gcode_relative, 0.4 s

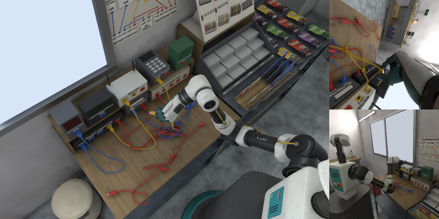R 565 -220 1074, 80 -5 -60, -9 98 -19, 1, tips 15 35 124, 21 58 126, 6 45 63, -10 43 56, -22 42 51. Base. Camera 398 256 1967, 14 -49 -86, -94 -35 5

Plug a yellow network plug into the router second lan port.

G91 G1 X43.7 Y-29.8 Z-33.4 A4.7 B4.7 C-14.4 S0.0
M100 (thumb) 2.0 3.7 -2.2
M100 (index) 0.9 -4.5 -2.6
